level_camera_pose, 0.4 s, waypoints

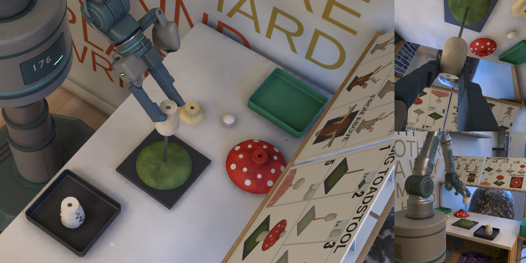R 42 1060 749, 61 66 -44, 60 -3 80, 43. Camera 1317, 7 84 54, 100 -8 0
R511765437561566456560497580043

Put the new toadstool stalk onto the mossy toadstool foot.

R511788437561566456560497580037
